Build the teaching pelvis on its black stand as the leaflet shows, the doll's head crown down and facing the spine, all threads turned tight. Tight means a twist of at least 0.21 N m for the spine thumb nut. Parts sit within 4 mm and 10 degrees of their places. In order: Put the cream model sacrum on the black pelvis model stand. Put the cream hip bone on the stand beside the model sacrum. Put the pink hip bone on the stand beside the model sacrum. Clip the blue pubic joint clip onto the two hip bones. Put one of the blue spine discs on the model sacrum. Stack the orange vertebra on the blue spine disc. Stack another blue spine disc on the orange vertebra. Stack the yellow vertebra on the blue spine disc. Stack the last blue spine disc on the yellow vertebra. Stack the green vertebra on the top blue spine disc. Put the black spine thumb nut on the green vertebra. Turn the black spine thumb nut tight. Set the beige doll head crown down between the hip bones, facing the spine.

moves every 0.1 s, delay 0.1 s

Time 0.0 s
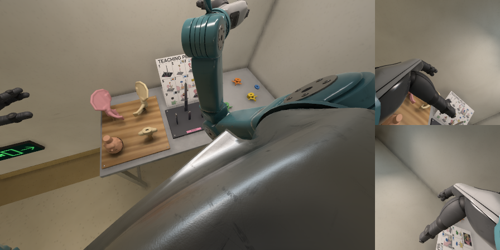C559 R525537371480510597598506520096t515488623i521606624m504606625e529600310 L399564305572508569570490429096t515512623i521394624m504394625e419603209 E459558

hold
R500499500
R500494501503500500500
R499486502507501500500
R499477502511501500500
R499468502515501500500e497493509
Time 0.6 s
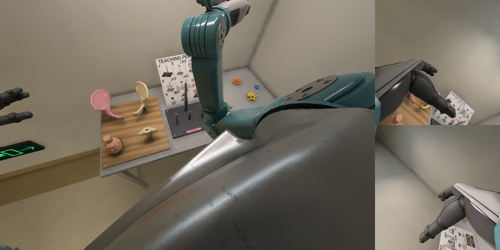C559 R525534372480505598598505519096t515488623i521606624m504606625e529600311 L399564305572508569570490429096t515512623i521394624m504394625e419603209 E459558

R498458500519501500500e495491511
R497450497523501500500e496489514
R496442493527500499500e498487516
R494436487531500498500e498485518
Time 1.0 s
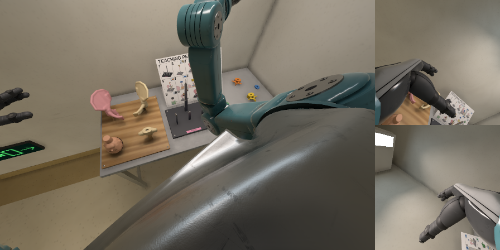C559 R524516372482479596598500519096t515488623i521606624m504606625e527596316 L399564305572508569570490429096t515512623i521394624m504394625e419603209 E459558

R491431480534499497500e498482520
R487429473536498495500e499480521
R484429465538497493500e500477522
R480432457539497490500e501475522
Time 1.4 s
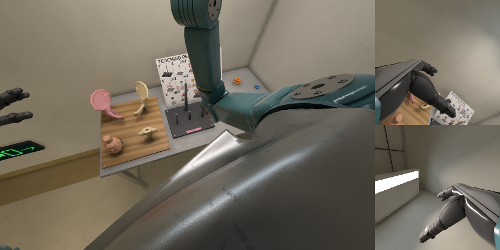C559 R520485363479439576598486516096t515488623i521606624m504606625e526588324 L399564305572508569570490429096t515512623i521394624m504394625e419603209 E459558

R475437450540496487500e502473522
R469444447539495484500e503471522
R464453446537495480500e504469521
R460463447535496477500e506467520
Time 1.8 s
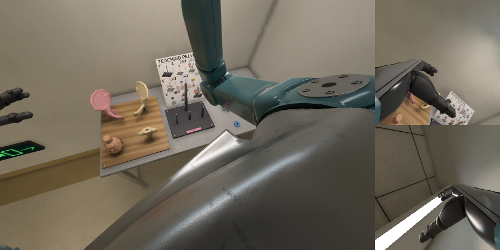C559 R508457341462413531592462507096t515488623i521606624m504606625e526576334 L399564305572508569570490429096t515512623i521394624m504394625e419603209 E459558

R458473451532498473500e508466518
R456483459528499470500e509466517
R456491468523501469500e510465515
R457498479518504468500e510466513
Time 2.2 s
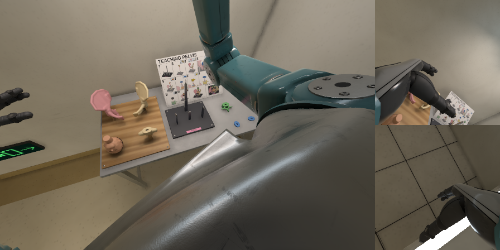C559 R489445320430429492571431485096t515488623i521606624m504606625e528562341 L399564305572508569570490429096t515512623i521394624m504394625e419603209 E459558

R461503489514506467500e512466511
R466507501509508467500e513468509
R473509509506510469500e514470507
R479510516502512472500e513471505
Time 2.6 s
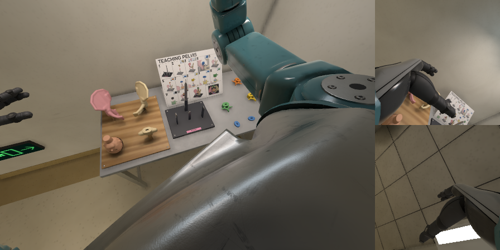C559 R471447314405471487532412465096t515488623i521606624m504606625e532548346 L399564305572508569570490429096t515512623i521394624m504394625e419603209 E459558

R486510522498513474500e512473503
R492509525495514477500e512475502
R498507526494514480500e512476501
R503507526493514483500e513481501
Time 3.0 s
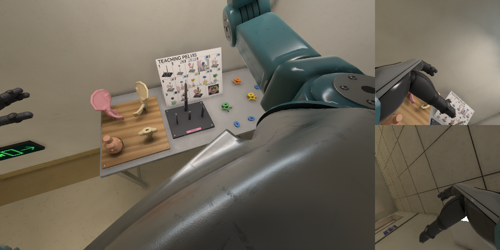C559 R464453323400509505490407465096t515488623i521606624m504606625e537537347 L399564305572508569570490429096t515512623i521394624m504394625e419603209 E459558

R506505524493513486500e510484500
R507504521493511489500e507485499
R508502517494509492500e507487499
R507503513495508494500
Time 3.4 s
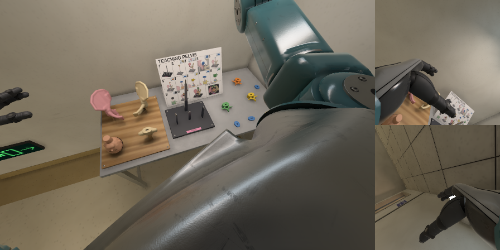C559 R467456334407531521465409479096t515488623i521606624m504606625e541530347 L399564305572508569570490429096t515512623i521394624m504394625e419603209 E459558

R505502509497505496500
R502501505498503497500
hold
hold
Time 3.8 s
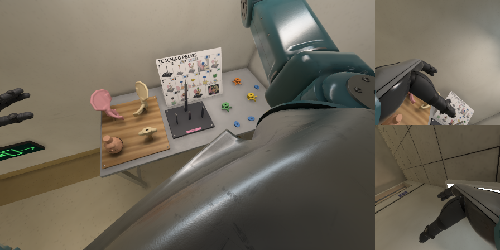C559 R469458339411538526457410487096t515488623i521606624m504606625e544527347 L399565305572508569570490429096t515512623i521394624m504394625e419603209 E459558

B500500499
B501500490
B502499475
R501500501 B504499459
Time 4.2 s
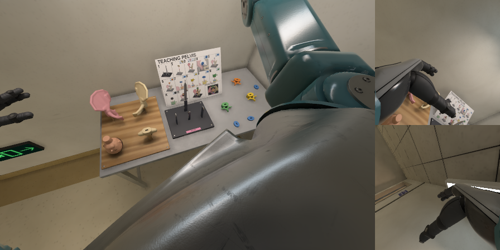C559 R469458339412539526457411487096t515488623i521606624m504606625e545527347 L399564305572508569570490429096t515512623i521394624m504394625e419603210 E459558

B505499446
B506499438
B506498434
B506498434
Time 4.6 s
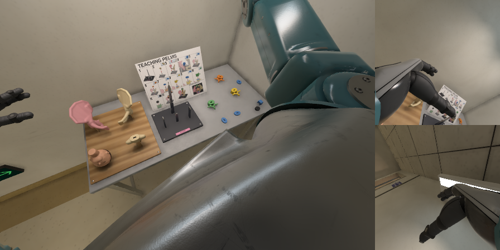C559 R469458339412539527457411487096t515488623i521606624m504606625e544527347 L399564305572508569570490429096t515512623i521394624m504394625e419603209 E459558

B505499440
B504499450
B503499463
B502499478
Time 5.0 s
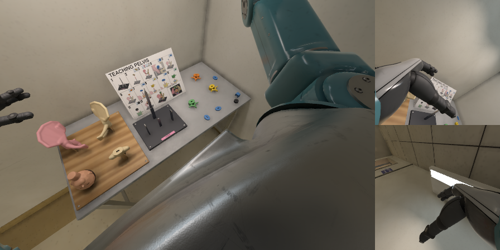C559 R469458339412539526457411487096t515488623i521606624m504606625e544527347 L399564305572508569570490429096t515512623i521394624m504394625e419603209 E459558

hold
hold
hold
hold
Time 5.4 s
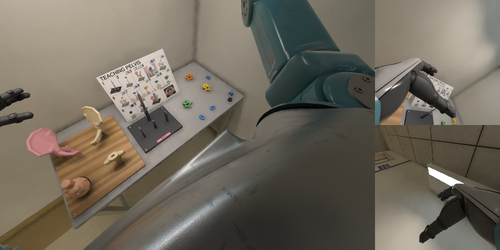C559 R469458339412539526457411487096t515488623i521606624m504606625e544527347 L399564305572508569570490429096t515512623i521394624m504394625e419603209 E459558

hold
hold
R500502500 L500502500
R499507500e499507501 L500507500e496506496
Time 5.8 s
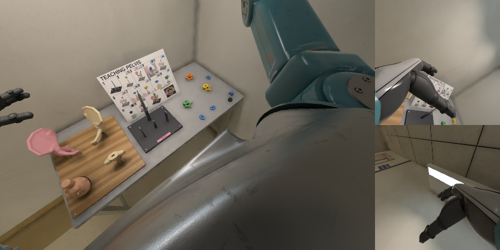C559 R469458339412539526457411487096t515488623i521606624m504606625e544527347 L399564305572508569570490429096t515512623i521394624m504394625e419603209 E459558

R499513501e498513502 L500513500e493512494
R499518501e497517502 L499518501e493518495
R499521501e497521503 L499521501e494520496
R499526501e499525503 L500525500e496522495
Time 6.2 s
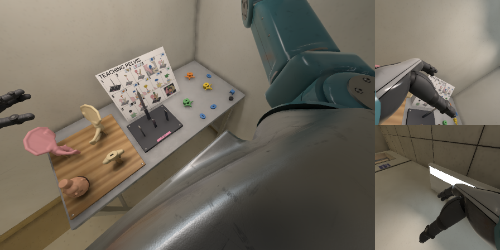C559 R469458338412539526457411487096t515488623i521606624m504606625e544527347 L400565304572508569570490429096t515512623i521394624m504394625e418603206 E459558

R500527500e500525504 L500527500e497522494
R500523500e499523503 L500524500e497521496
R500521500e498520503 L500521500e496521497
R500521500e497520503 L500521500e496521498
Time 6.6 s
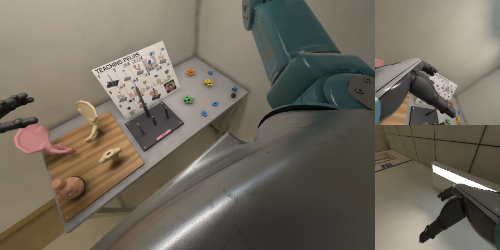C559 R471460337412539527457411487096t515488623i521606624m504606625e545529347 L401567303572508569570490429096t515512623i521394624m504394625e418603203 E459558

R500520501e497519503 L499520500e496521498
R499520501e498519504 L499521500e496521498
R499522500e498520504 L500522500e496521498
R500521500e497520504 L501521500e496521498
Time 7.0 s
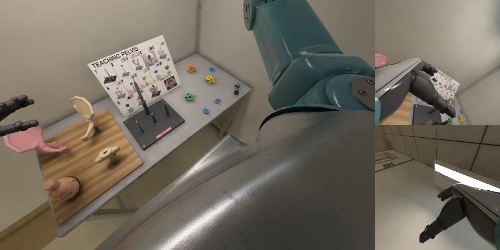C559 R472460335412539526457411487096t515488623i521606624m504606625e546529346 L403567301572508569570490429096t515512623i521394624m504394625e418603200 E459558

R500520500e497519504 L500520500e495521498
R500521500e497520504 L500521500e495521498
R500520500499500499500e497519504 L500520500e495521499
R500521500e498519504 L500521500e495521498
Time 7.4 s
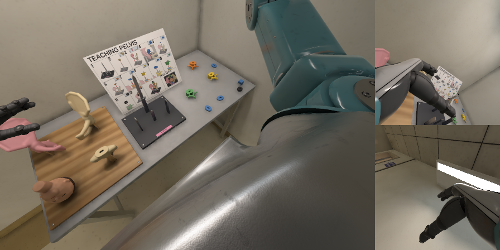C559 R474460333412539527457411487096t515488623i521606624m504606625e547529346 L404567299572508569570490429096t515512623i521394624m504394625e418604196 E459558

R500521500500500500500e498520505 L500520500e495521498
R500520500e497520505 L500520500e495521498
R500520500e497520505 L500520500e495521498
R501521500e498520505 L500521500e494521497
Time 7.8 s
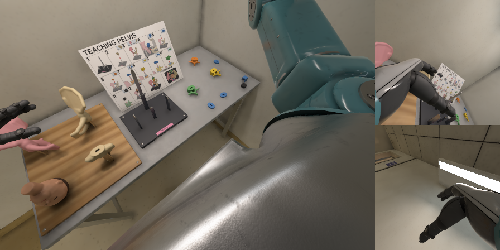C559 R476459330412539526457411488096t515488623i521606624m504606625e548527345 L407566296572508569570490429096t515512623i521394624m504394625e419603192 E459558

R501520499e498519505 L500520500e493520497
R501517499e496516505 L500516499e492519497
R501512498e496511504 L501511499e491516498
R501506498 L500506499e492508497
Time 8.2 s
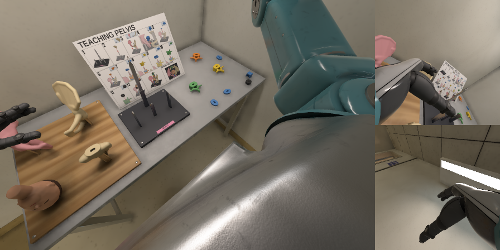C559 R479458327412539526457411488096t515488623i521606624m504606625e549526344 L410565293572508569570490429096t515512623i521394624m504394625e418602188 E459558

R501501498 Le496501497
L501500500
hold
hold
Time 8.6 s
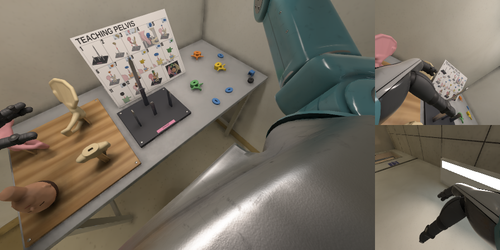C559 R481457325412539526457411488096t515488623i521606624m504606625e550524344 L411563291572508569570490429096t515512623i521394624m504394625e417601187 E459558

hold
E507495
E529478
E560454
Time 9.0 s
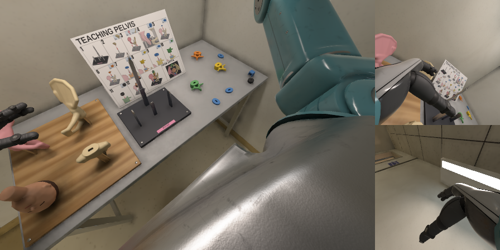C558 R481457325412539527457411488096t515488623i521606624m504606625e550524343 L411564292572508569569490429096t515512623i521394624m504394625e417602187 E460558

E588434
E599425
R500500500501500500500 E589433
E560454
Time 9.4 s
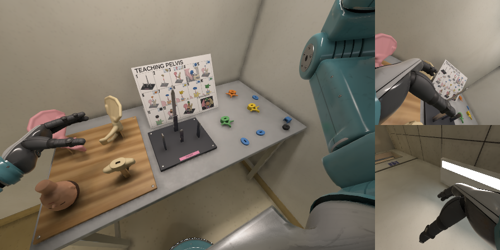C544 R511462323425539553455411502096t515488623i521606624m504606625e583529319 L434568314590508543543490410096t515512623i521394624m504394625e407606212 E478544

hold
hold
hold
hold
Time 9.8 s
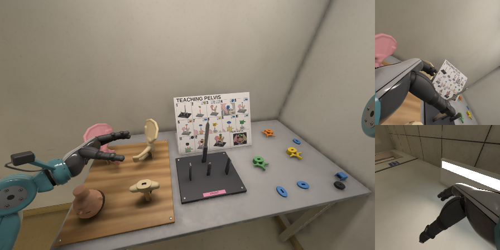C535 R530465318437539568456411510096t515488623i521606624m504606625e599532299 L453572324597508524524490403096t515512623i521394624m504394625e405610230 E490535

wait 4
Ri501500500m501500500
Ri502500500
Ri502500500m502500500
hold
hold
Ri501500500
hold
R500501500t500501500i500495501m500498500
R496505504498500500500t500507501i500490501m500493500 L501495501501501503500
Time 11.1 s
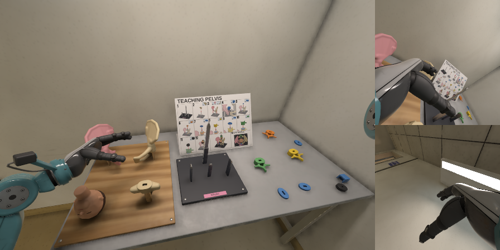C535 R530465318438539568456411511096t515488623i524605624m506606625e599532299 L453572324597508523524490403096t515512623i521394624m504394625e405610231 E490535

R490511508495500500500t500512501i500486501m500488500 L504487502503502506500
R481521513491501499500t500514501i500489500m500488500 L506478503506504510500
R475529517487501498500t500506500i500496500m500490500 L507472504507505514500
R470536518484501498500t500505500i500498500m500495500 L506469503508504517500
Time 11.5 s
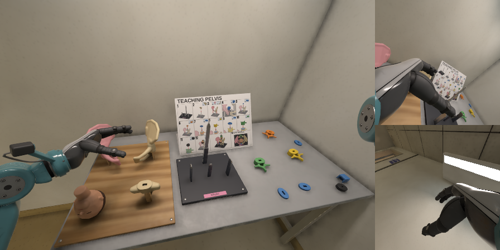C535 R525472322438546564456413520076t515501624i524590626m506594625e598534300 L455565325596517520520499402096t515512623i521394624m504394625e403607236 E490535

R469540518483502498500t500506500i500497500 L504468502508503517500
R469542516483503498500t500502500i500499500m500499500 L503468501508502517500
R469543514483504498500 L502469500508502518500
R470545512483504498500 L500471499508501518500
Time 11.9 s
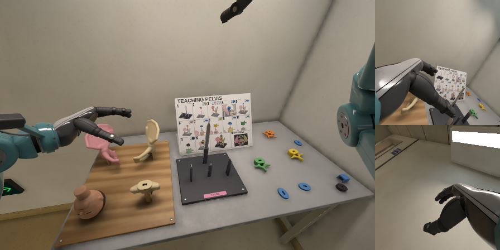C535 R512490329442562553454422542069t515505624i524589626m506590625e592538303 L457553326590539519515515402096t515512623i521394624m504394625e396596249 E490535

R471546510483504498500 L498472498508499518500
R472547508484504498500 L496473497507498518500
R473548505485505499500 L495474497507497518500
R474549503485506499500 L495476496506496518500
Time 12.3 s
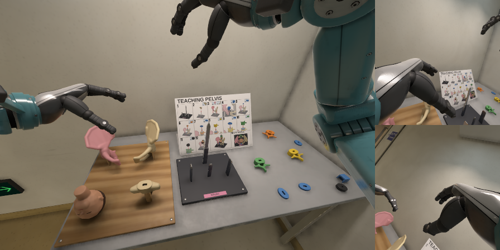C535 R500510332446575539456436563070t515504624i524589626m506590625e585544307 L455542325576559526510529405096t515512623i521394624m504394625e391582258 E490535

R475549501486506498500 L496479495505496518500
R477549498486506498500 L496482495504496518500
R478550495486506499500 L497486495503495519500
R479551493487506499500 L501492495502495519500
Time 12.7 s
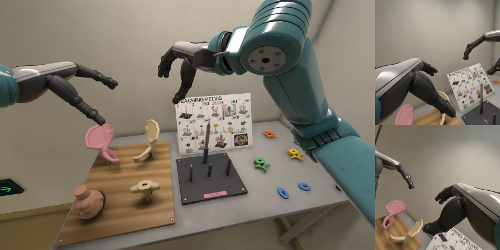C535 R489532332451583527462452579070t515504624i524589626m506590625e578551308 L452534324556575535507538408096t515512623i521394624m504394625e388568264 E490535

R481551491488507499500 L505499495500496519500
R482551488488507499500e485522498 L510506495498497519500
R483551486489507499500e486523497 L513512495497498519500
R485550483489508500500e485525495 L515517495496500519500e511481513
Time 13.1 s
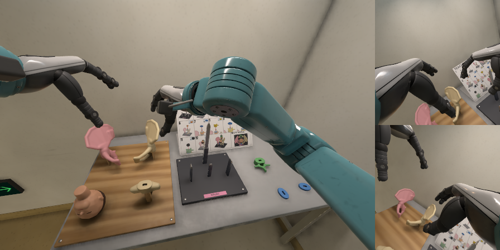C535 R481554327454587516470467590070t515504624i524589626m506590625e571561308 L454535322530588537501539408096t515512623i521394624m504394625e390556269 E490535

R487549480490508500500 L515519495496500518500e508479510
R489546480491507500500 L512516495497500514500e506481506
R491542480492506500500 L508511496498500510500e504486504
R493531483494505500500 L504506498498500505500e502492502
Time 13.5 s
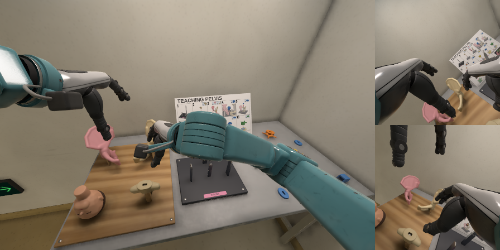C535 R476574319455589509480480596070t515504624i524589626m506590625e565573306 L459542319508594533493534406096t515512623i521394624m504394625e393548274 E490535

R496521488496503501500
R498511494
R500504498499501500500
hold
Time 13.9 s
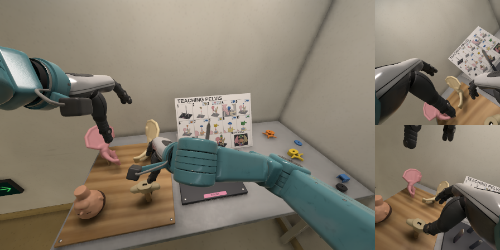C535 R474582314454589506484485598070t515504624i524589626m506590625e563579303 L459543319506595532492532406096t515512623i521394624m504394625e394546274 E490535

hold
R498507501
R496516501500499500500
R495526502499499501500
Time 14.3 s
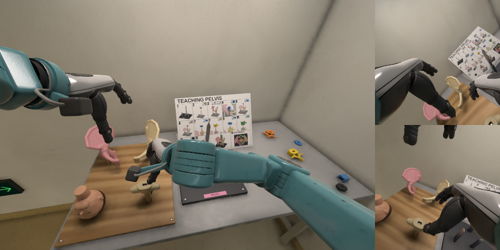C535 R474584314454589506485486598070t515504624i524589626m506590625e562579303 L459543319506595532492532406096t515512623i521394624m504394625e394546274 E490535

R494532503
R493535502499500501500
R493533501499499501500e506513491
R495525501
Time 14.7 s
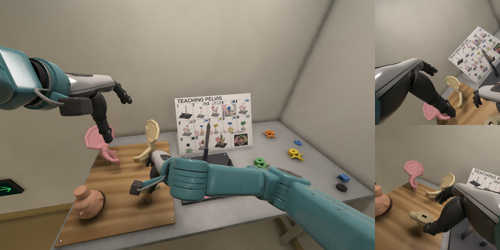C535 R471598315453588504484487598070t515504624i524589626m506590625e564586298 L459543319506595532492532406096t515512623i521394624m504394625e394546274 E490535

R497517501
R499508500
R500503500
hold
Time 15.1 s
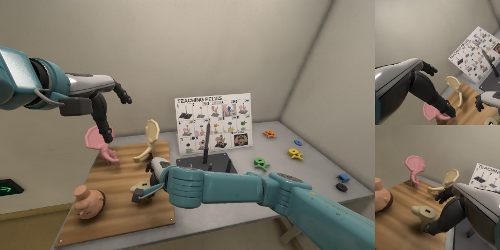C535 R470604315453588504483487598070t515504624i524589626m506590625e566589296 L459543319506595532492532406096t515512623i521394624m504394625e394546274 E490535

R500500500
R500500500t500503500i500498500m500497500
R497504499500501500500t500508500i500492500m500492500
R495510499t500512500i500489500m500488500
R492515500499501501500t500501500i500501500m500499500
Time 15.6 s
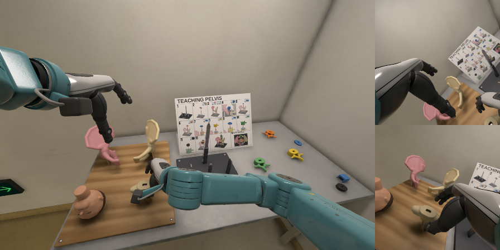C535 R469605315453588504484487598061t515509624i524584626m506585625e565590296 L459543319506595532492532406096t515512623i521394624m504394625e394546274 E490535

R491516500t500511499i500496499m500495499
R492514500t499500500i500497500m500497500
R494510500t500504500
R497506500t500504500i500497500m500498500
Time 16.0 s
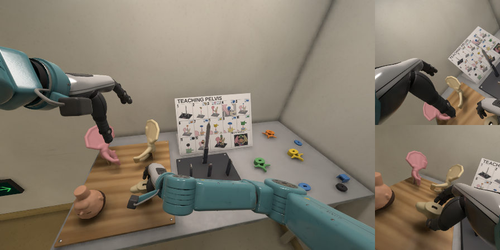C535 R466611315452588504485488598048t515516624i524579625m506579625e563593294 L459543319506595532492532406096t515512623i521394624m504394625e394546274 E490535

Rt501520497i499491499m500492498
Rt500503500i500497500m500497500
Rt500495500i500501500m500501500
Rt500499500i501500500m500500501
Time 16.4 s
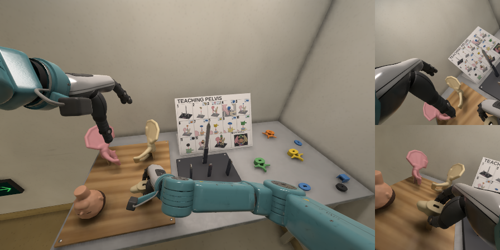C535 R465613315452588504485488598036t515524624i523574625m506575625e563593293 L459543319506595532492532406096t515512623i521394624m504394625e394546274 E490535

Rt501510498i500495499m500496499
Rt501520496i499490499m500491498
Rt500497501i500499501m500499501
Rt500502500i500499500m500498500
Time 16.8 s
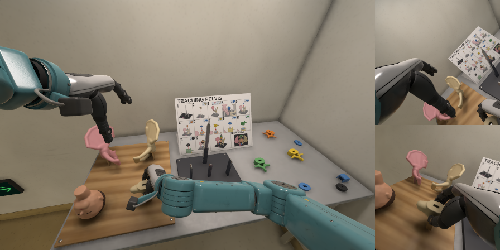C535 R465613315452588504485488598032t516525623i524572625m506573625e563593293 L459543319506595532492532406096t515512623i521394624m504394625e394546274 E490535

Rt501510498i499496499m500494499
Rt501520495i499491498m500491497
Ri499492498
R500499500t501519495i499491498m500489497
R500493500
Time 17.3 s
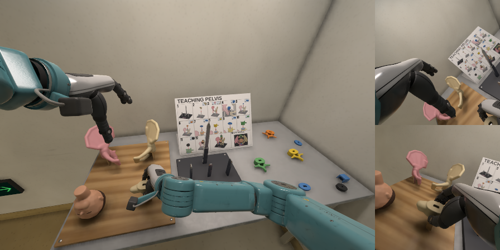C535 R465612315452588504485488598031t516526624i524571625m506573625e563593293 L459543319506595532492532406096t515512623i521394624m504394625e394546274 E490535

R500487500e498492507
R500480500
R500477500
R500480500
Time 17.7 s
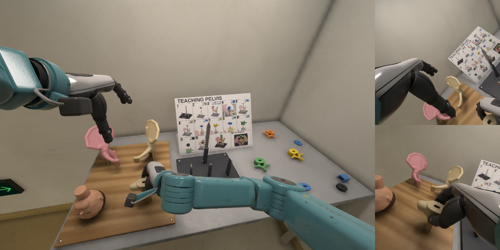C535 R465609315452588504485488598031t515526624i524571625m506573625e562591295 L459543319506595532492532406096t515512623i521394624m504394625e394546274 E490535

R500485500
R500492500
hold
hold
